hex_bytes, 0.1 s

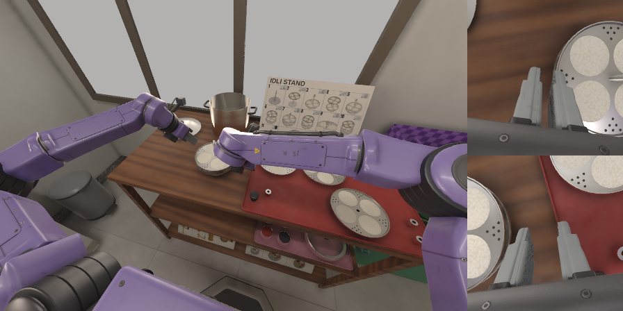R 41 413 369, 19 85 50, 93 0 -37, 30. L -168 399 490, 32 85 41, 79 0 -61, 14. Base. Head 17 45. Camera 1285, 0 71 71, 100 0 0

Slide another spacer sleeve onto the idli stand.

7B189A7F786F804752AF57AA7B4794800800800DAF800800800800800
